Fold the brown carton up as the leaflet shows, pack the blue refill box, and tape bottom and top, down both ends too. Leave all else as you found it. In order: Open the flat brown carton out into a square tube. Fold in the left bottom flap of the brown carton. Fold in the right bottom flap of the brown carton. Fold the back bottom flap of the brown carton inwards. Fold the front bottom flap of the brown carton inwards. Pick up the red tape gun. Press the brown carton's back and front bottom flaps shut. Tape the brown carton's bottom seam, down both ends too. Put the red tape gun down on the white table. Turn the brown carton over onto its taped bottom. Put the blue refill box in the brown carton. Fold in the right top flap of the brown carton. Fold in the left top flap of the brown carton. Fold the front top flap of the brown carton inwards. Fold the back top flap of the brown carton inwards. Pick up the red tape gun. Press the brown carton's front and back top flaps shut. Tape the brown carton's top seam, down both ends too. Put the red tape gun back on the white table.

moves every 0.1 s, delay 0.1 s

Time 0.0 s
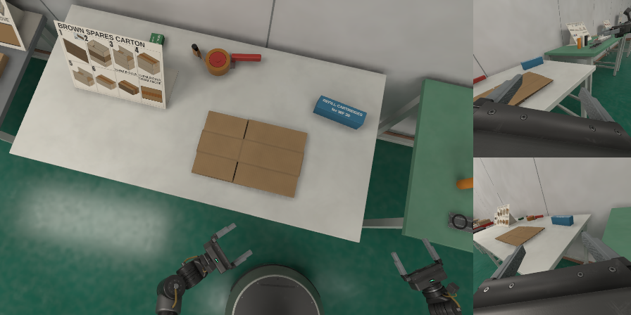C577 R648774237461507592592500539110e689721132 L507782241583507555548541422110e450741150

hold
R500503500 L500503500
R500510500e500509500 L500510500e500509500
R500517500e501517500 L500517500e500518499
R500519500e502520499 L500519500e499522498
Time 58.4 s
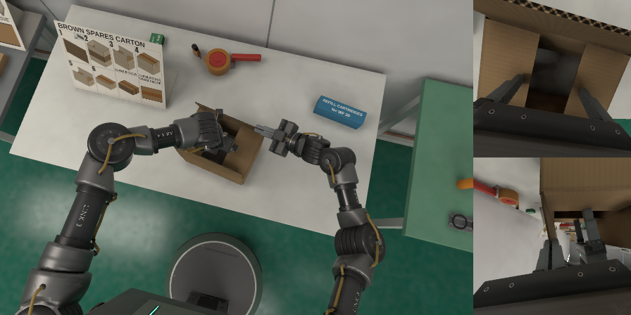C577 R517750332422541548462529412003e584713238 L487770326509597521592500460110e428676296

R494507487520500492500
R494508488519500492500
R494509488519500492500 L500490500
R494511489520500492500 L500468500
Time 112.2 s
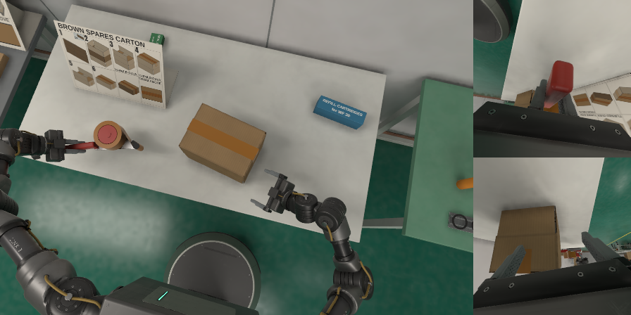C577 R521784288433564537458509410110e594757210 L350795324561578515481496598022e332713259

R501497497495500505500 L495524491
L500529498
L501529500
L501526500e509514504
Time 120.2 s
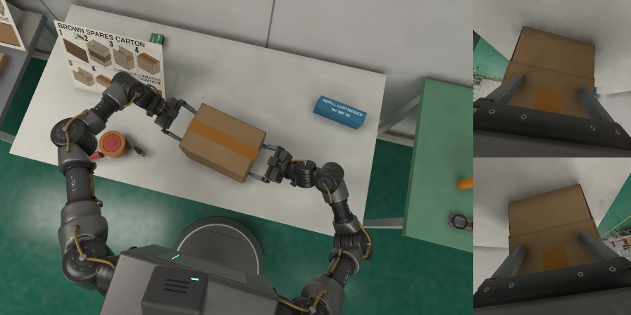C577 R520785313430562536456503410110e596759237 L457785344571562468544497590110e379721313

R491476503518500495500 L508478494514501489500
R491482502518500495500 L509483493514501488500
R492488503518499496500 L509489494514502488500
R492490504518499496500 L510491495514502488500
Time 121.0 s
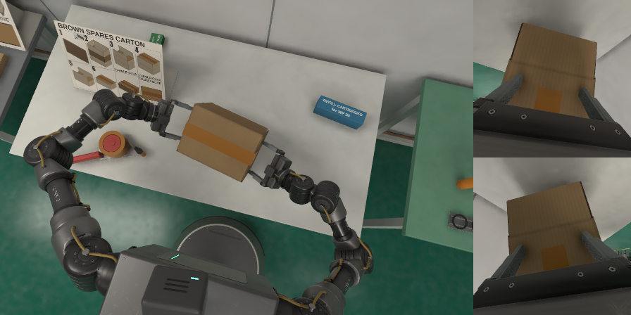C577 R519776313439550562462550422110e596765225 L457775344586549490538449577110e360726300

R492498503518497496500 L510500494514503488500
R492499503518497495500 L510501494515503489500
R491500502518497495500 L509502494515503489500
R491502502518497494500 L509504493515503489500
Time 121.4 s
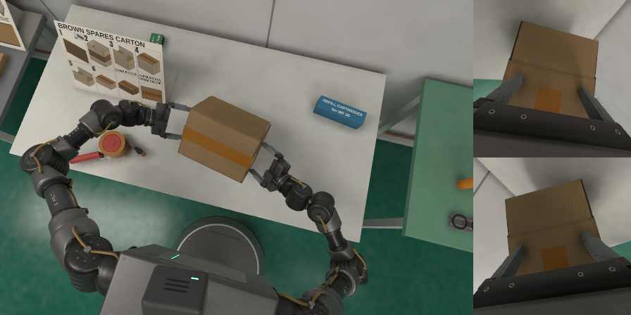C577 R519776314441537572470573438110e593771215 L457776344593537498530427562110e356730295

R491504502517497494500 L510505493515503489500
R492506502517497494500 L510507494515504490500
R492508502517497494500 L510508494515504490500
R492509502517497494500 L510510493515504490500
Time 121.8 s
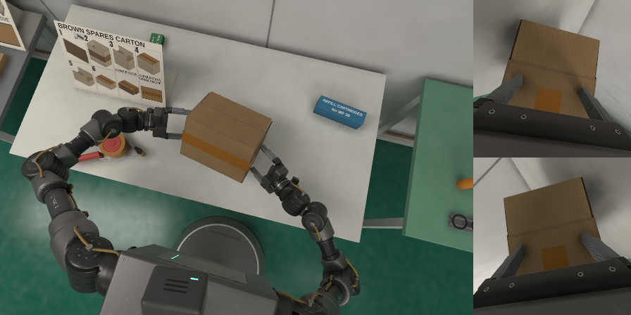C577 R519778314442526577477586454110e588776206 L457778344596526502523414546110e356735291

R492510502517496494500 L510511493515505489500
R491511502517494494500 L510513494515506489500
R491512502517492494500 L510514494514509489500
R491514503517490494500 L510515494514511489500
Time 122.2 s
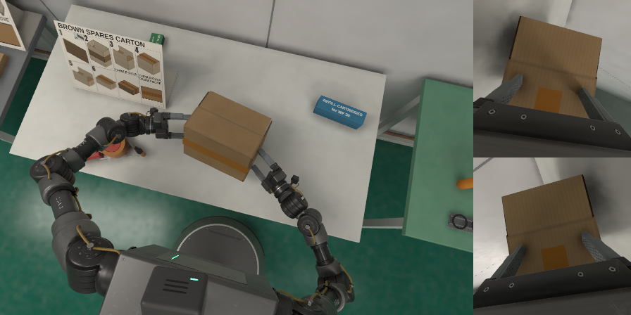C577 R519784314438511578489597477110e585778201 L457784344599511498511403522110e359741291

R491515503517488494500 L511516494515512490500
R492515503517488493500 L511515494515512490500
R491510502516488493500 L511511495515512491500
R491505502516488492500 L511506495515512492500
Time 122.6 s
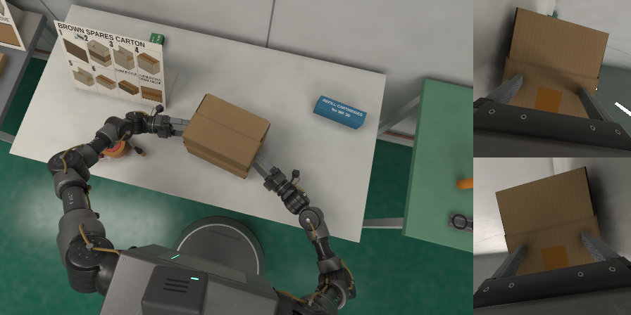C577 R519789314429501570498600497110e587776205 L457789343599501486501400503110e371744297

R491498503516488491500 L511498495516512492500
R491493503515488490500 L511494494516512493500
R491491503515488490500 L511492495517512493500
R491491503514489489500 L511492495517512494500
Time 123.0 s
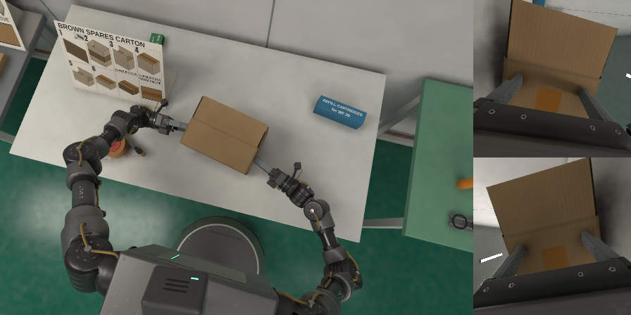C577 R518788314418496558509598519110e592772214 L457788343596497471491402480110e380742303

R491492503514489488500 L511493495517511495500
R491493503514489488500 L511494495517511495500
R491495503514490487500 L510495495518511496500
R492495503514491487500 L509496495518510496500
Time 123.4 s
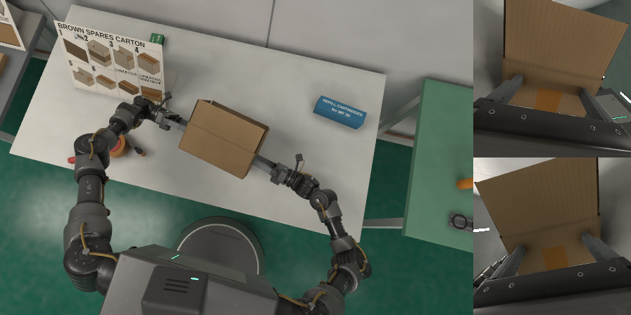C577 R518785314410500543521588543110e597765223 L458785343589501455479413456110e388738309

R493497503513491486500 L509498495518509496500
R492498502513491486500 L509499495518510497500
R492499502513491485500 L509500495519510498500
R492500502512491484500 L509501495519509499500
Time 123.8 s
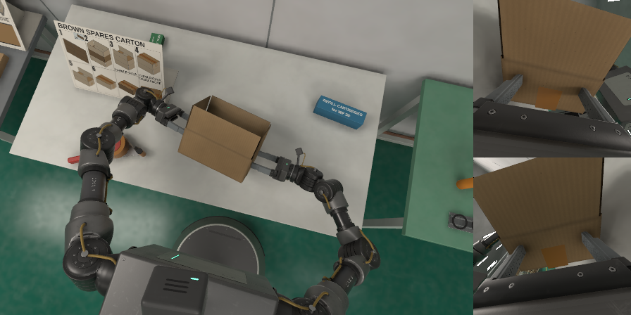C577 R518785314406509534529575559110e601758230 L458785344584510447471425440110e393734312

R493501503512492484500 L508503495519509499500
R492503502512493484500 L508504495519508499500
R492504502512494483500 L508505495520508499500
R492504502512494483500 L508505495520507500500
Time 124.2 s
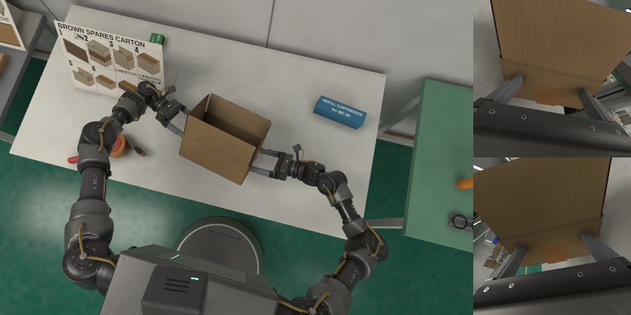C577 R519787314407524527536557574110e604751236 L457786344579524443464444426110e393728315

R492505503512495483500 L508507495520506500500
R492506503512495483500 L508508495520506500500
R492508503511496483500 L508510495520505501500
R492509503511497483500 L508511495520504501500
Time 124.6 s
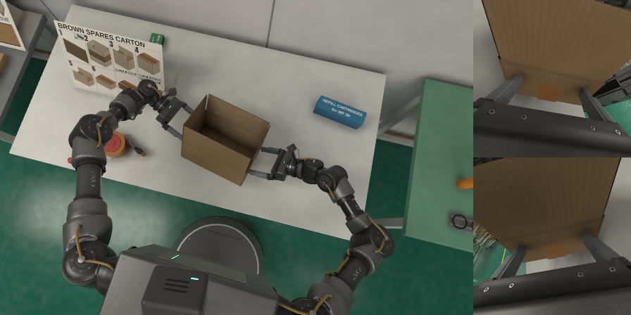C577 R519790314413541526541534584110e606746240 L457790344574542447459466415110e392719318

R492512503512498483500 L508514495520504501500
R492515503512498483500 L508518495520503501500e502478505
R492519503512499483500 L508521495520502501500
R491519503511499484500 L507522495519502501500
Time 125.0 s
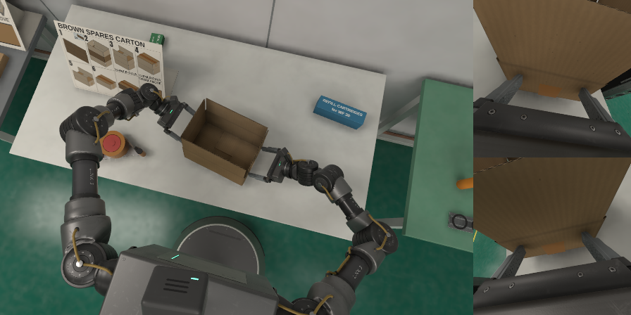C577 R519798313426559532544507590110e606744241 L457798344571559461456493410110e392709320

R491512503508500490500 L507514495512501500500
L507505495
R496500501 L504501497
R500500499 L501501500
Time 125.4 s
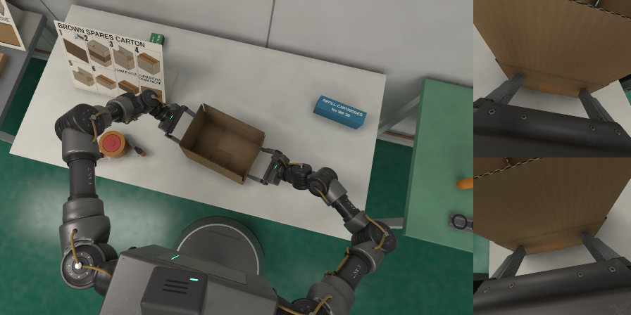C577 R519800313430562534544500590110e606745241 L457800344570562466456500410110e391708320

R501500499 L500501500e495504498
Le497503499
L499499499500500500500
hold
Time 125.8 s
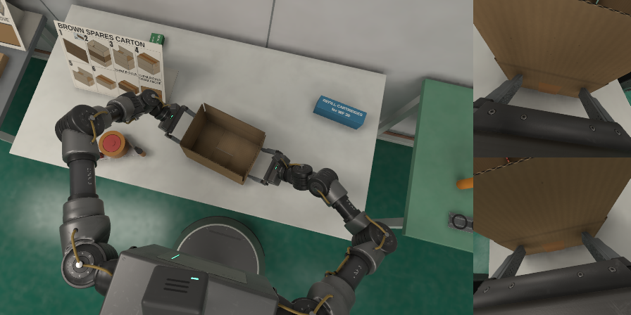C577 R519800313429562535544500590110e606745241 L457800344571561465456500410110e391709320

hold
hold
hold
R517493491 L483493509e488498497
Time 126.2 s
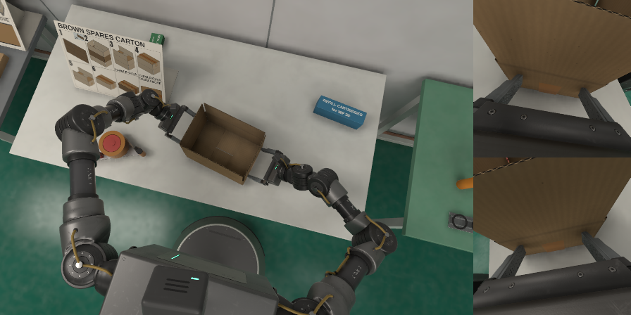C577 R520800313429562535544500590110e606745241 L457800344571562465456500410110e391708320

R531486483 L469485517500499500500e480495495
R525484482 L476480518500493502500e477488495
R507487485 L494480514500488505476e480481495
R498490487 L502480512500485508500e482477496
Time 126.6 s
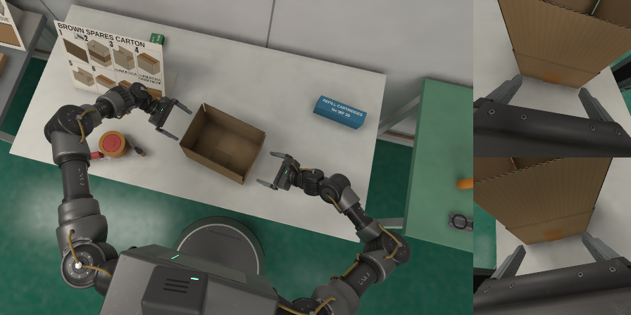C577 R528795307429562535544500590110e614740234 L449793350572564471464499407104e382704318

R497490489 L502480513501484510500e484474496
R497489488 L502479512502484511500e485475496
R497489488 L501479511503485511500e487478495
R497489488 L500478510502486511500e490480496
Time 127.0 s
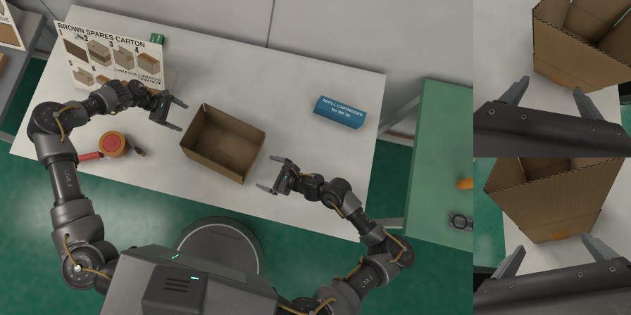C577 R527791302430562535544500590110e616739231 L449785355566574488486497401086e376694316

R496489488 L499476510502486511500e492481496
R496490489 L499470509501486512500e493481496
R496490489 L498464509500486512500e497476497
R497490488 L501458507499486511500
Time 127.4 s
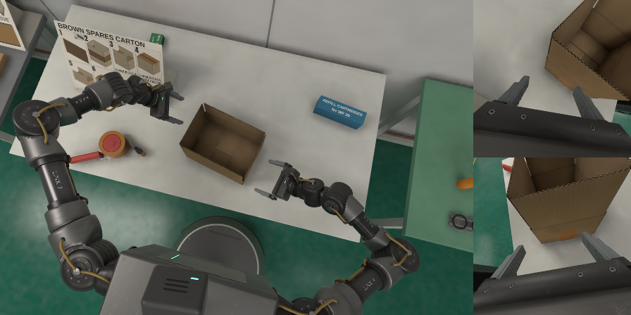C577 R525786297430562535544500590110e618737229 L448773359554584502507498400086e373686314

R497489488 L505455506499485509500
R497490488 L508458501499484509500
R497490489 L508464498500484508500
R498494493 L505479498501490505500
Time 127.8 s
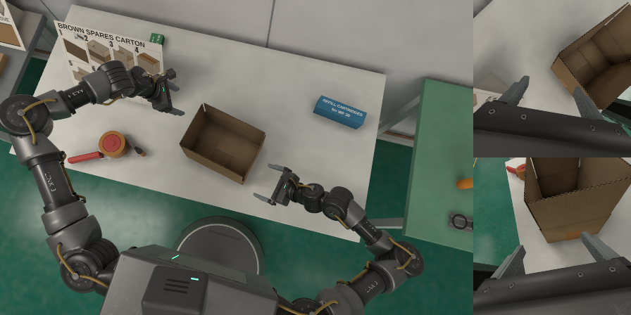C577 R524782292430562535544500590110e620735227 L451756360542590512529499404086e376674313

hold
L500500500
hold
L500500500
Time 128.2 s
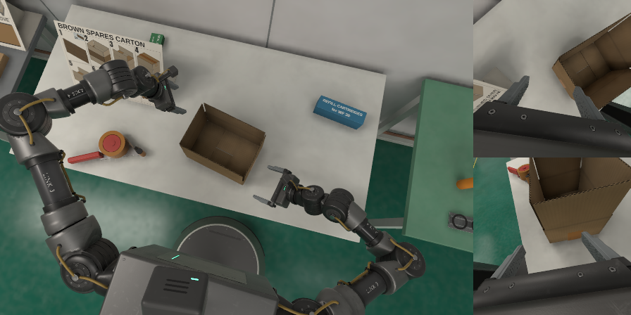C577 R524782292430562535544500590110e620735227 L451754360540591514532500405086e377672313

B500500495
B500500482
L501500500 B500500463
R502500499 L503500500 B500500448
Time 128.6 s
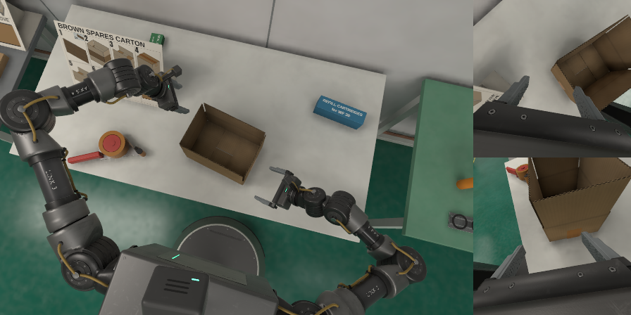C577 R528781289431562538549500587110e621735219 L459754361541590512527500404086e383672318

B500500440
L503499499 B500500441
B500500449
L498500500 B500500464
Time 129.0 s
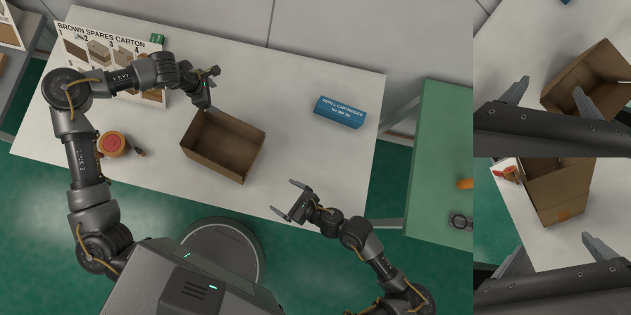C577 R544782278438562549563500578110e623735194 L488754361542591505511500401086e405672331

B501500482
L497500501 B505500489
R498500502 L497500501 B515500482
R500501501 L501501501 B527499465
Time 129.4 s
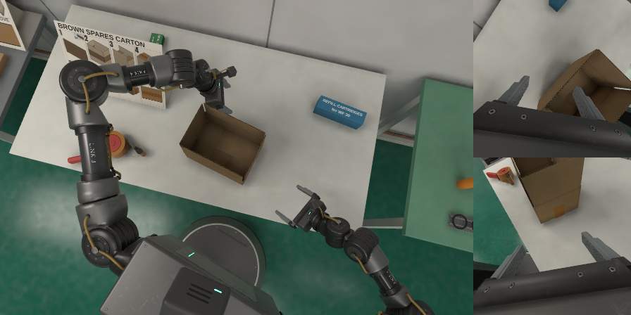C577 R550781276442562553568499574110e624735188 L499754362543590502504500400086e413672337

R504502502 B537498450
B545498439
R504501500 B552497433
L501499499 B555497428
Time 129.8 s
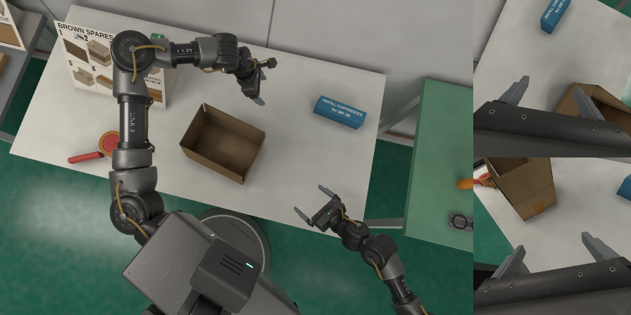C577 R572782278451562562578500562110e631735178 L536754371542591495489500401086e449672360

B555496427
B553497430
B548497436
B540498447
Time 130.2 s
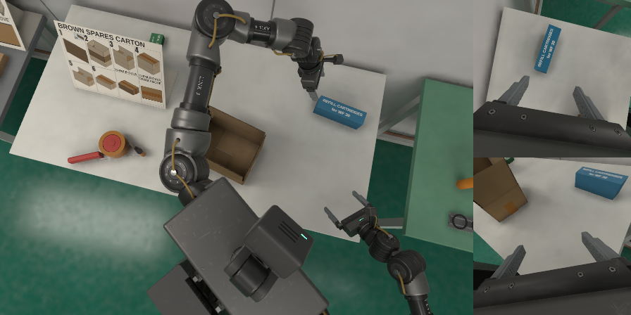C577 R600782274464562570589500545110e637735164 L584755372540591486469500405086e495672380

L497498499 B532498457
B520499474
R497498500 L496499500 B509499489
R496498501 L495498501
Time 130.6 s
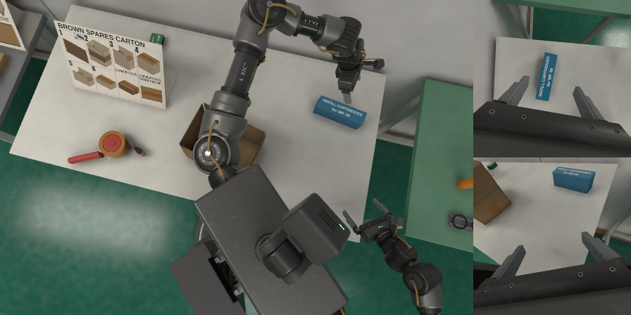C577 R612782270471562573593500537110e639735158 L604755370538591483460500408086e517672385

hold
L498499500
hold
hold
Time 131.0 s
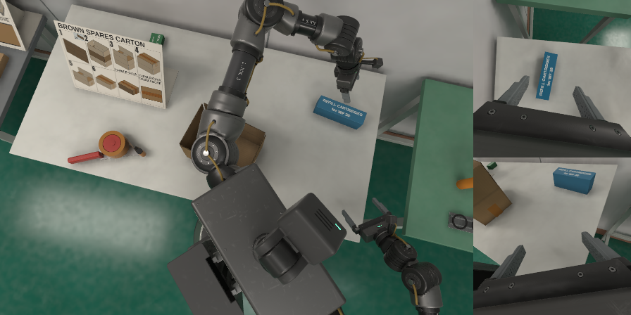C577 R611781271471562573593500537110e639735158 L603754370539591483460500408086e516672385

hold
hold
hold
hold
